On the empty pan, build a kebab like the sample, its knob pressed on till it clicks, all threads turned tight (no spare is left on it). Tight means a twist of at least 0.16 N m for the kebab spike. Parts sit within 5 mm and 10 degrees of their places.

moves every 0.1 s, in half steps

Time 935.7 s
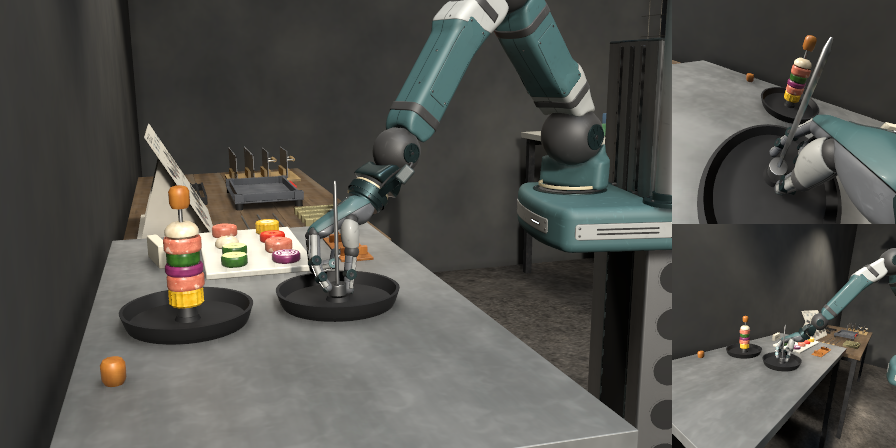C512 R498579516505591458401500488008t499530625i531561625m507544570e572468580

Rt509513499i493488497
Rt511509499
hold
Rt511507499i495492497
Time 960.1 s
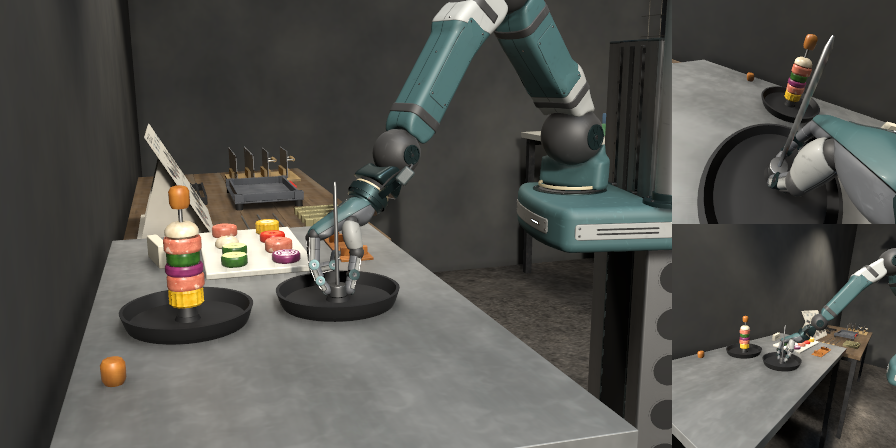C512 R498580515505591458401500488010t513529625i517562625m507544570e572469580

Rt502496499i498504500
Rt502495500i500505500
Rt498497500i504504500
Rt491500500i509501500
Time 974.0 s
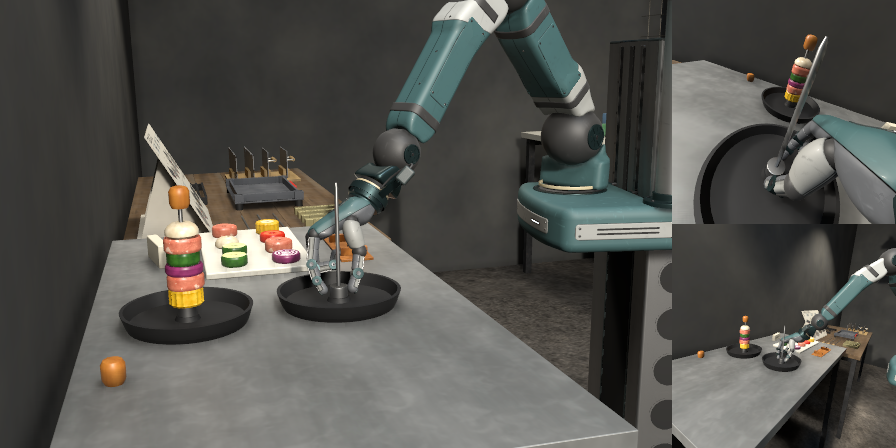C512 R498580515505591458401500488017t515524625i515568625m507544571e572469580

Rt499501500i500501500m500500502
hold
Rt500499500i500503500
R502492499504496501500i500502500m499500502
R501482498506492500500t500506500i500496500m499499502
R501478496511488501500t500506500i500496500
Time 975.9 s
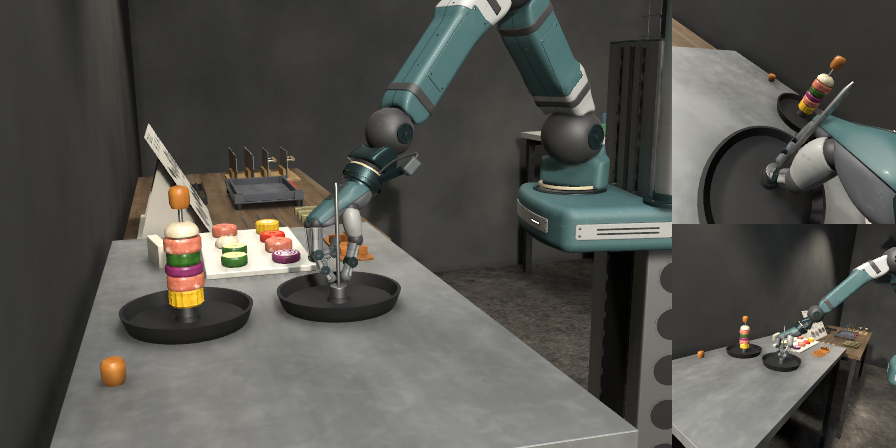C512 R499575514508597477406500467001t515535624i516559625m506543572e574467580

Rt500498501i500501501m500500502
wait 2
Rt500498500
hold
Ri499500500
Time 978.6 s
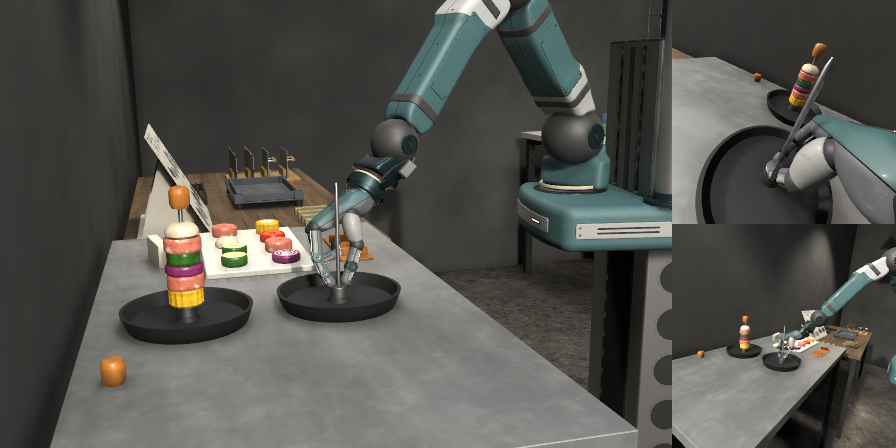C512 R499577515506592462402499483000t517536623i521558625m506544563e573468580

R502532499480520495500
R500532500481518497500
R499532498481518497500
R499532498479518497500
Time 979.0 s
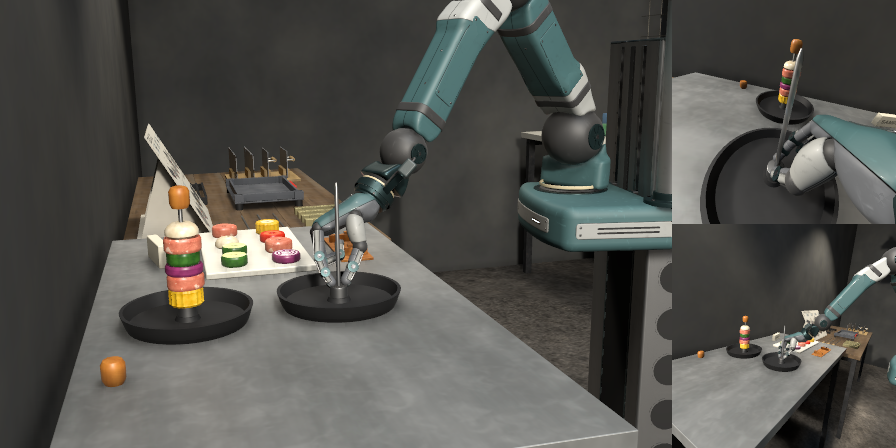C512 R499577516502585448400500497000t515538622i521560626m506544563e573468580

R498532499477516500500
R498532499480516501500
R496532499484512500500
R493530498488508501500
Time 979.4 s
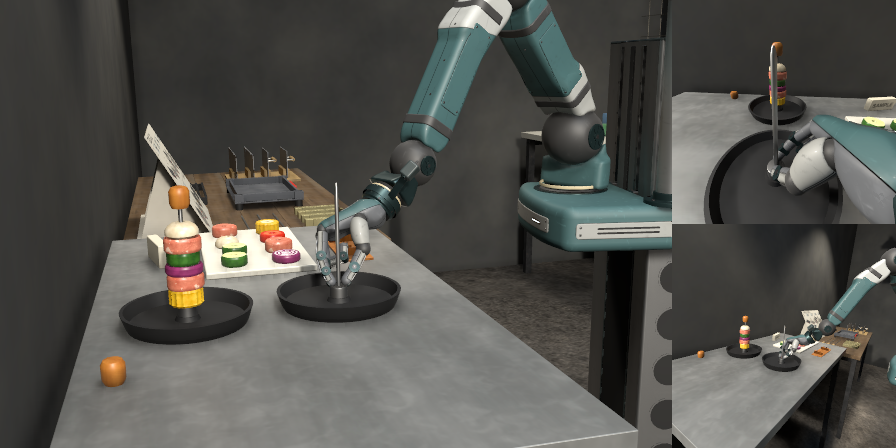C512 R500577516495577436400500507000t516539622i522561626m506544563e572468580

R493530496494504500500
R493528496498502501500
hold
hold
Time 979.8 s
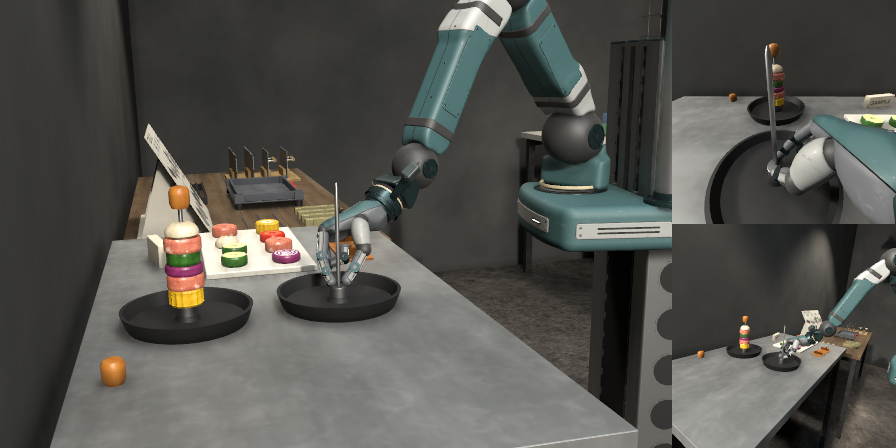C512 R500578516494575435400500509000t516539622i522561626m506544563e572468580

R492516494t501514496i498478491m500501501
R490504494502500499500t501507499i497485495m500500504
R490496494506496500500t500498502i496495498m500499509
R493490496513492501500t502494502i497500499m500500508
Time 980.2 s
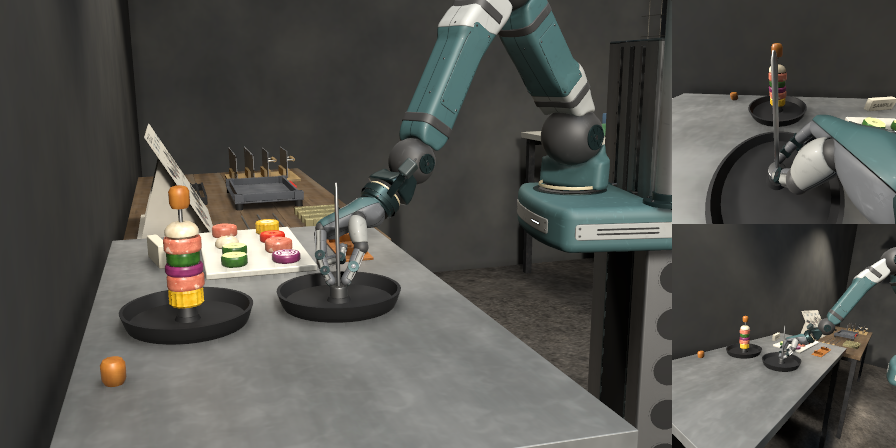C512 R499576515497578438400501506000t513537623i518559626m506544569e573468581

R495490497519486503500t503495502i498501500m500500506
R498488499524482504500t502495501i498502500m500499503
R497492497526480503500t500498500m500500502
R498496494524478504500m500500502
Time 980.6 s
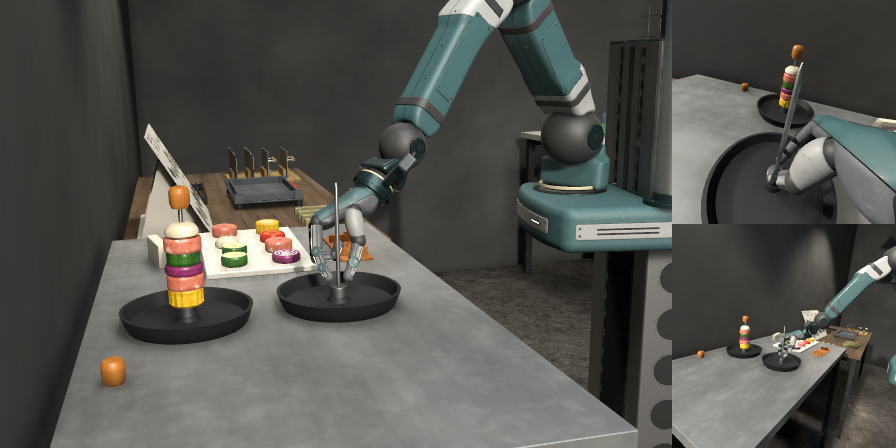C512 R499575515503588452400499492005t516532625i515561625m506544573e574466581

R498498494524478504500
R498498494524476504500t500501500
R498500494524476504500
R501500496521478503500
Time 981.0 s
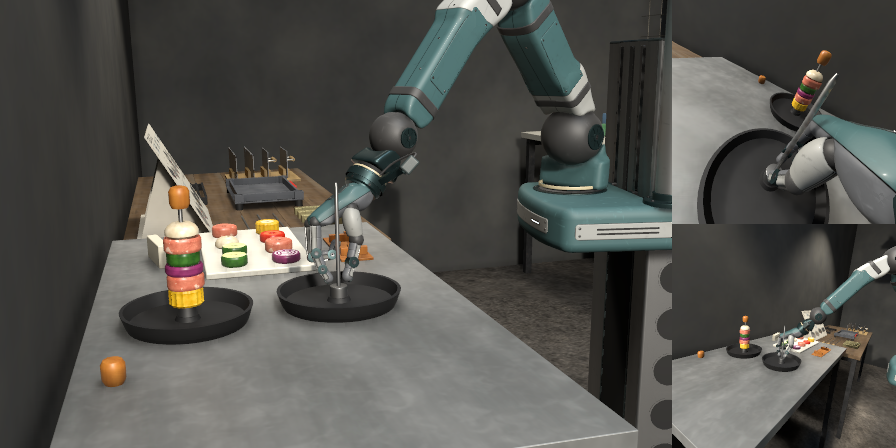C512 R499575514507595470403499474004t515533624i515561625m506544574e574467581

R501500496515482502500
R499500498511488501500
R500508500506494500500
R500516500
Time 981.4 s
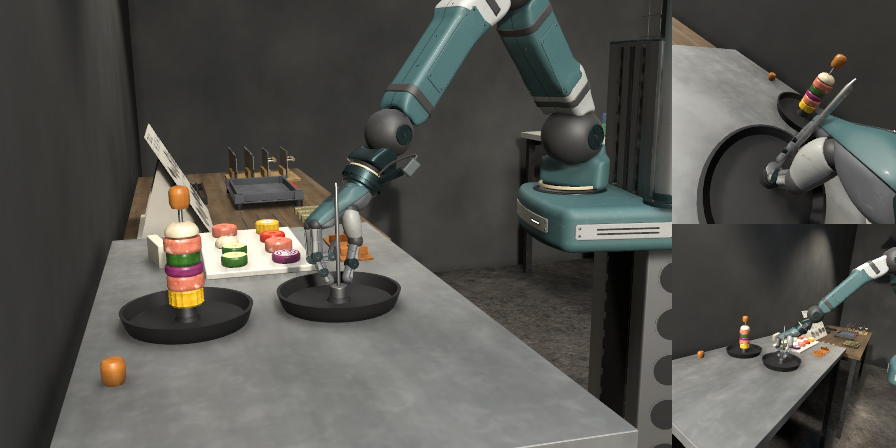C512 R499576514508597478406500466004t515533624i515561625m506544574e574468580

R500518500
R500518500
R500526500
R500532500
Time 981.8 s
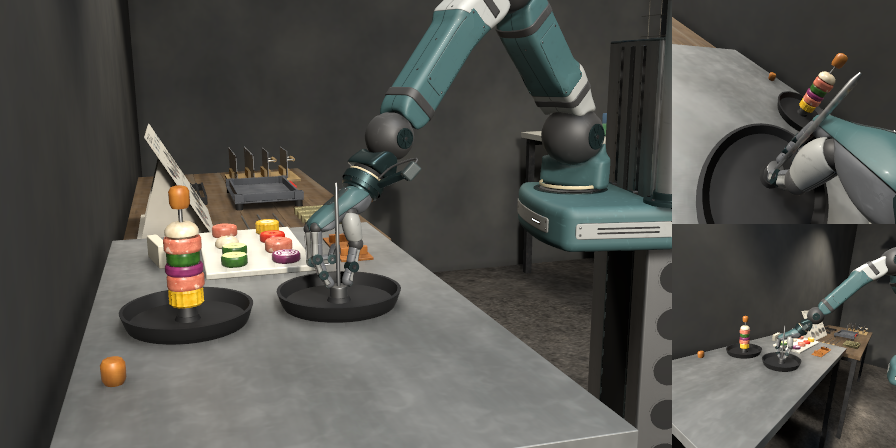C512 R499577514507597477406499467004t516533624i516560625m506544574e573468579

R500534500t500508498i501493498m500500499
Rt501516495i503486495m500500497
Rt502522492i504480492
Rm500500497
Rm500500497
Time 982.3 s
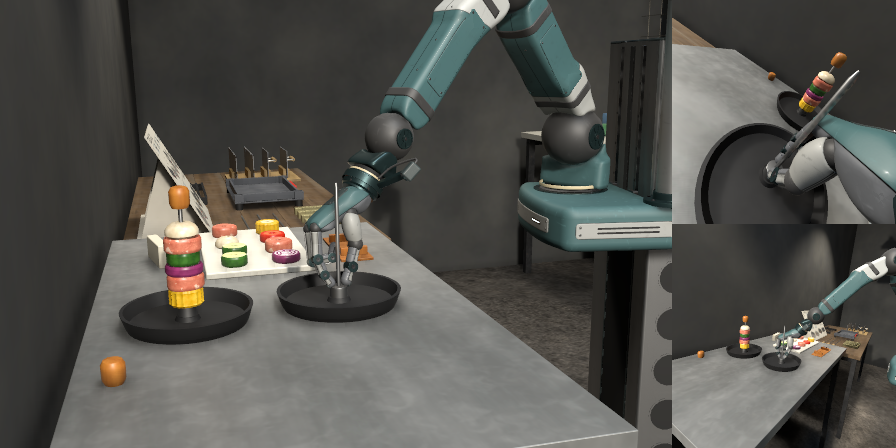C512 R498577515507597477406499467001t518535624i518558624m506544571e572468579

Rm500500497
hold
Rm500500497
hold
R503532497497504497500
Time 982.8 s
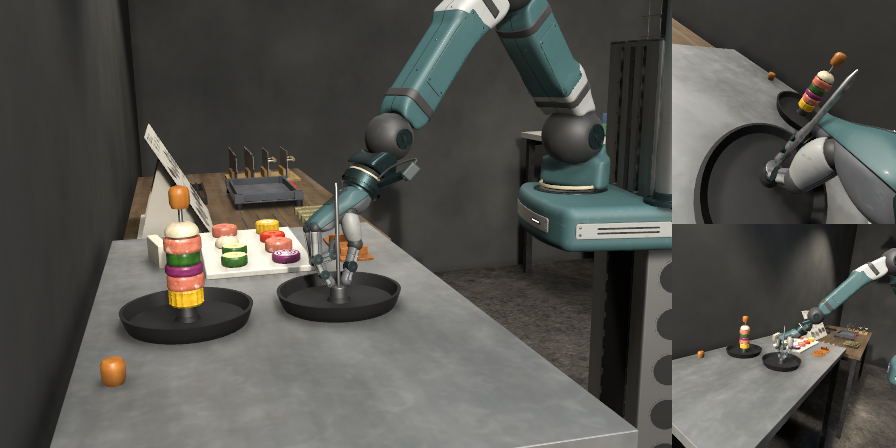C512 R498577515507597476405499467001t518535624i518558625m506544567e572468579

R503532497495508495500m500500497
R502532499490514494500
R502532499486518493500
R502532499482520494500m500501498
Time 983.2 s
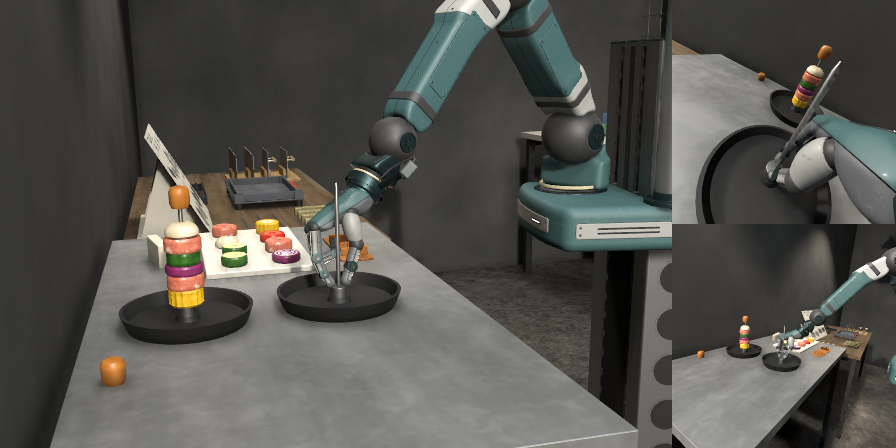C512 R499577515507594466402499479001t516536623i519559625m506544564e573468580

R502532499482520494500
R500532500480520495500
R500532500481520497500
R498534501479520497500
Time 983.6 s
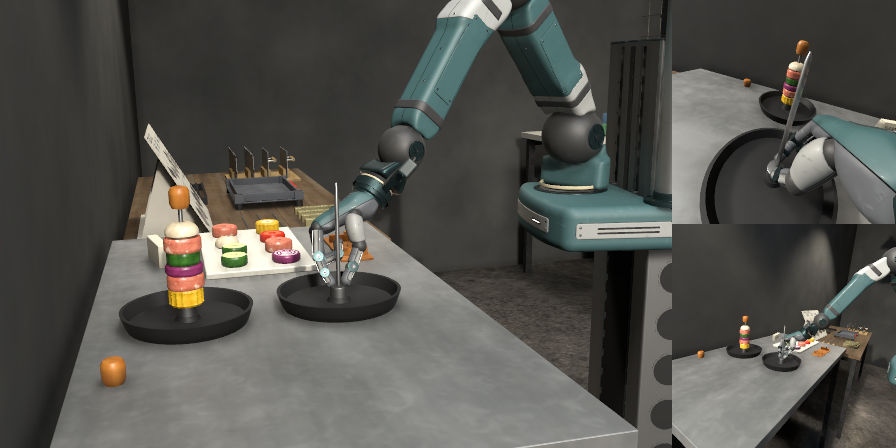C512 R499577515503587451400499493000t514537622i519560626m506545563e573468580

R498534501479520497500
R498534501479518497500
R496534501479516499500
R496532499484512500500
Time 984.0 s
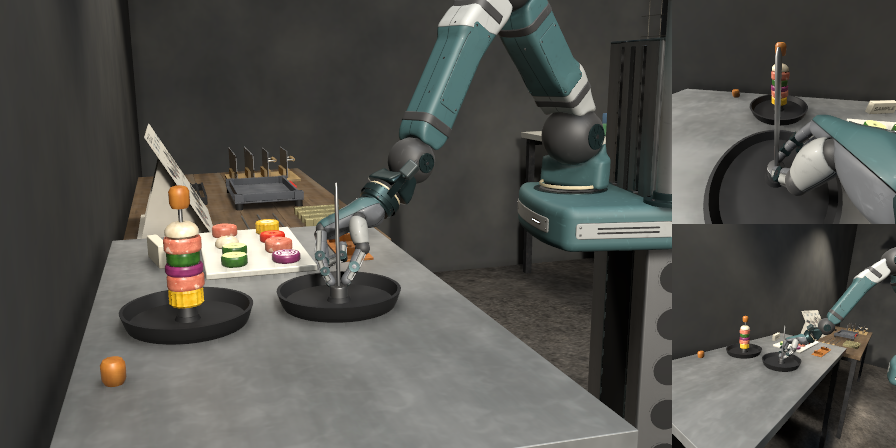C512 R500577516496578438400500506000t515539622i519561626m506545563e573468580

R495532497487508499500
R493530498494506500500
R493530498
hold
hold
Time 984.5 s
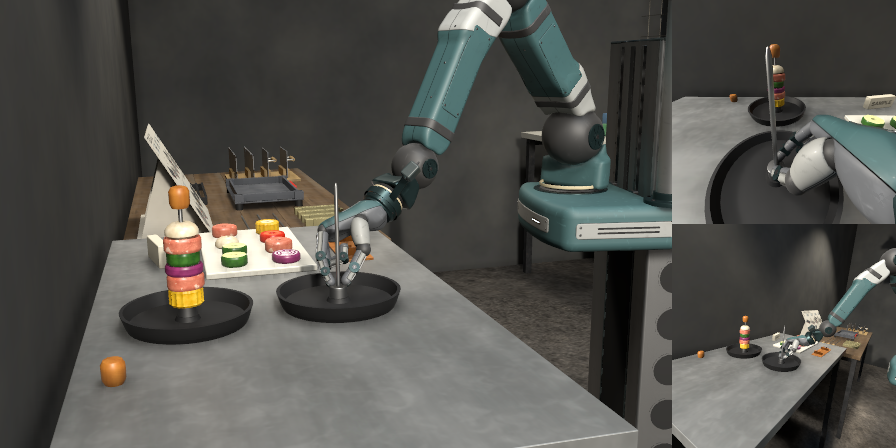C512 R500577516494575434400500508000t515539622i520561626m506545563e572468580

R493516498t502514496i500479492m500500501
R493504498502500499500t501506499i499486495m500499505
R491496496506498500500t500497501i498495498m500499509
R492490494513492501500t500494502i497500500m500501508
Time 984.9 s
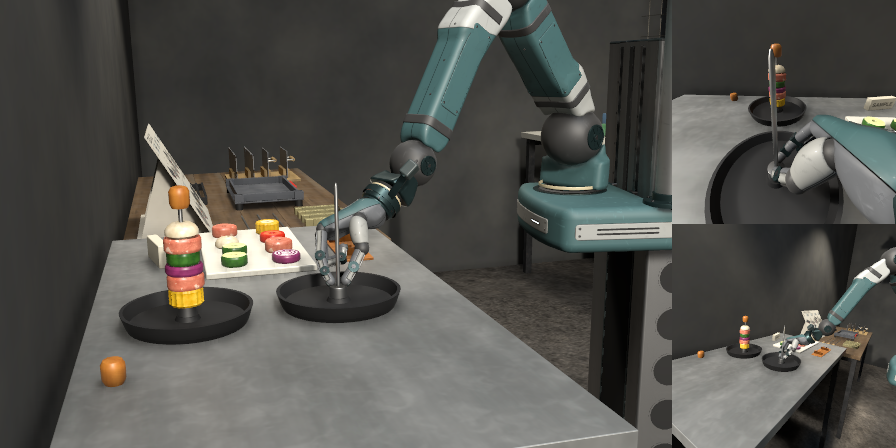C512 R499577515496577437400500507000t514537623i518560626m506544567e573468581

R495488495519488501500t502494502m500500506
R497488497523482502500i498502500m500499504
R497494497524480504500t501498501
R497496495524478504500
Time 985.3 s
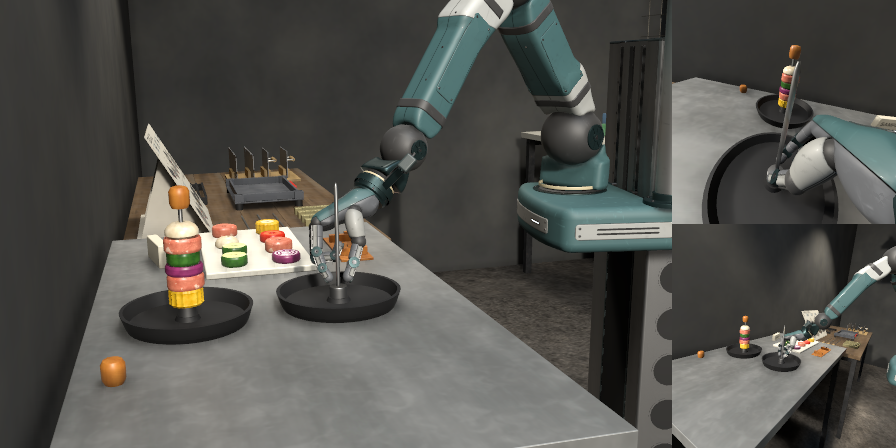C512 R499575515502587450400499494005t515532625i516561625m507543574e574467581

R498498494526478503500t500501499
R501498496524476504500t500501499
R501500496522476504500
R498500494521478503500
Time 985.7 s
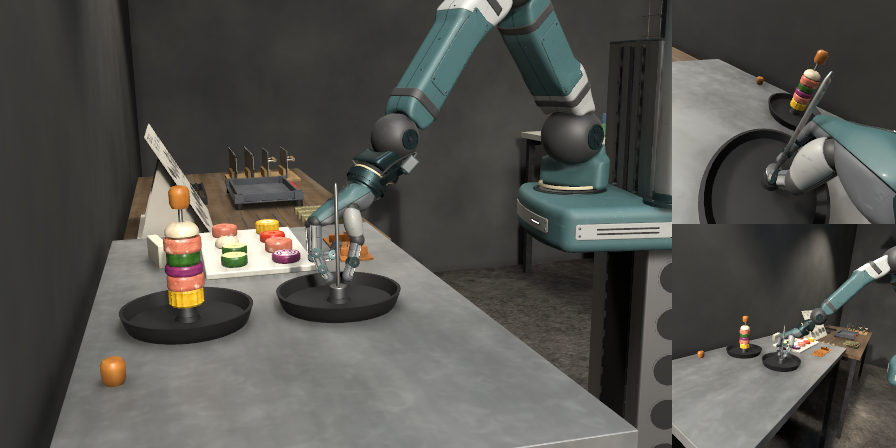C512 R499575514506594468403498476004t516533624i516561625m507543575e574467581

R499500496517482502500
R499500498511488501500
R499508498504494501500
R500516500
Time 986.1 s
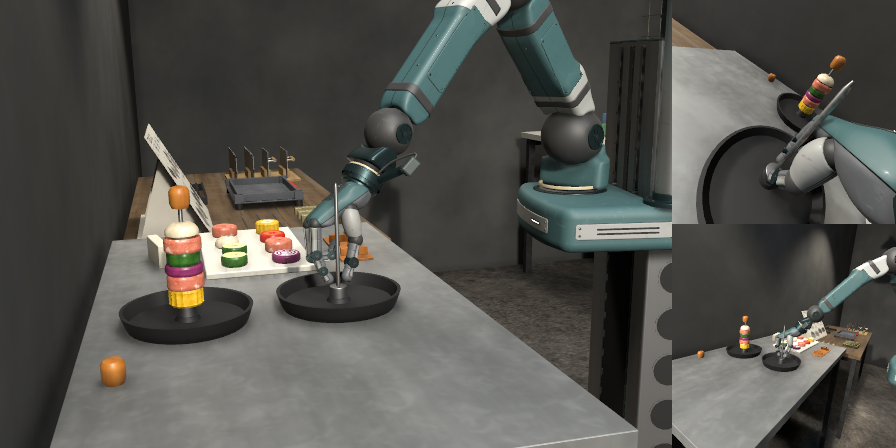C512 R499576514508597477406500467004t516533624i516561625m507543575e573468580

R500518500
R500518500t500501500
R500526500t500508498i501492498m500500498
R500530500t501516495i503485495m500500497
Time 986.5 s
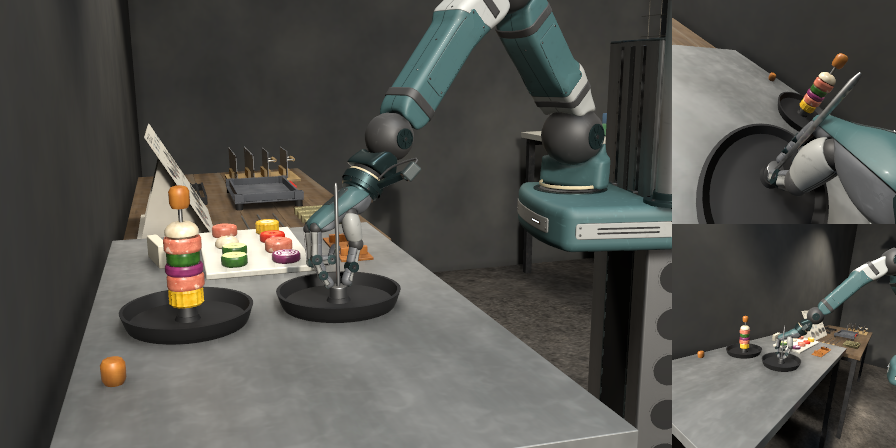C512 R499577514507597477406499467003t516533624i516560625m507543574e573468579

R500532500t501521493i503480492m500500497
Rm500500497
Rm500500497
Rm500500497
Rm500500497
hold
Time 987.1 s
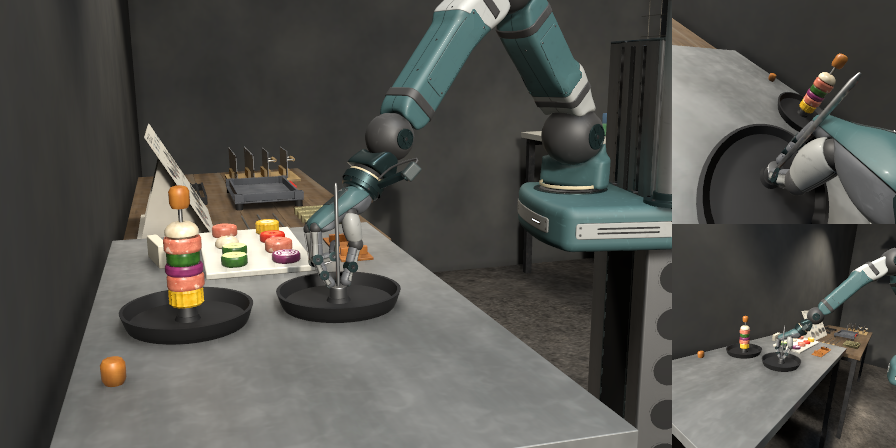C512 R499577514507597476406499467001t516535623i516558625m507544568e573469579

Rm500500497
R501532502499504496500
R501532502495510495500m500500497
R501532504488516495500
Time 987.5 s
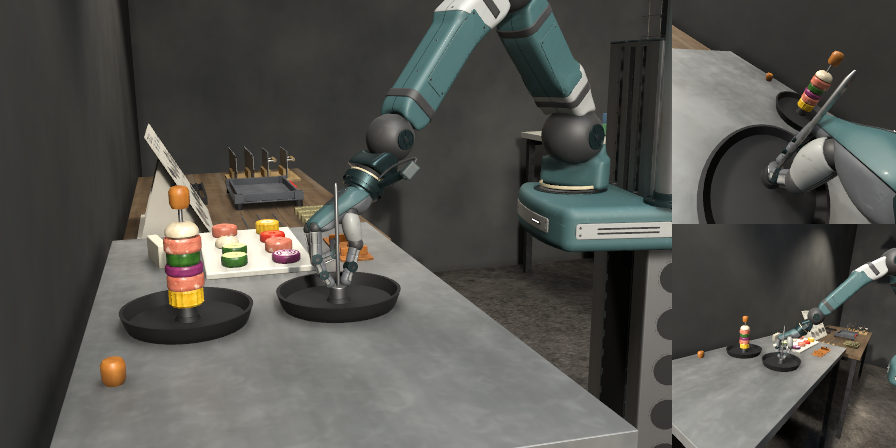C512 R499577514507596472404499471001t515535623i516559625m507544565e573468579

R499532504486520493500
R500532506484520494500m500501498
R500534506482520494500
R500534506480522495500
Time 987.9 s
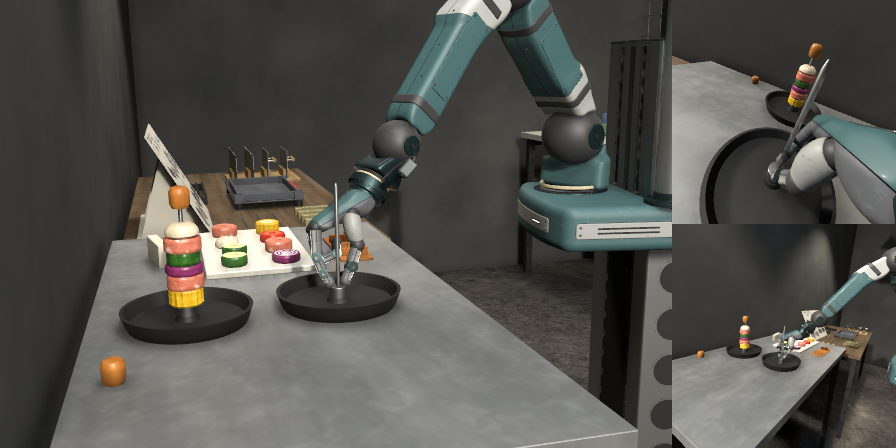C512 R499577514505591459401499486001t513536623i516559625m507545563e573468580

R500534506480520495500
R500534506479520497500
R500534506479520497500
R499534504479518497500
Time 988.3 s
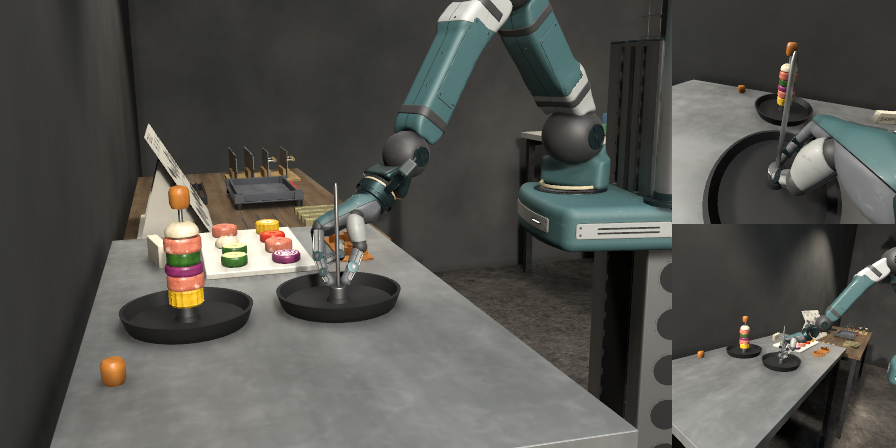C512 R499577515499583444400499500000t513537623i515560625m507545563e573468580

R499536504479516497500
R497534503483514498500
R496534501489510499500
hold
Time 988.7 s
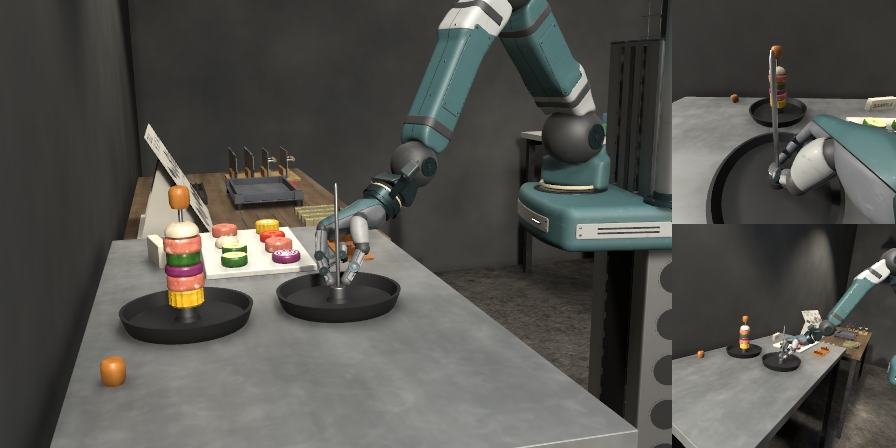C512 R500577515494576435400499508000t512538622i515561625m507545563e572468580

R494534500499502498500
hold
hold
R494520500t505514495i504481492m500500501
R494508500t504506499i502488496m500498503
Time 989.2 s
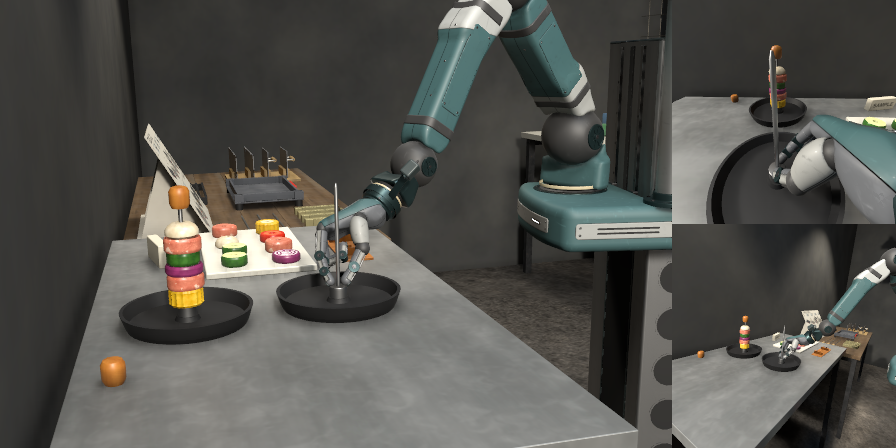C512 R500577515495576435400500508000t513538622i516561625m507545563e573468580

R494500500504500499500t503498501i500496499m499499507
R493492498510494499500t502495502i499500500
R495488497517488502500t503494502m500500504
R497490497523484502500m500500502
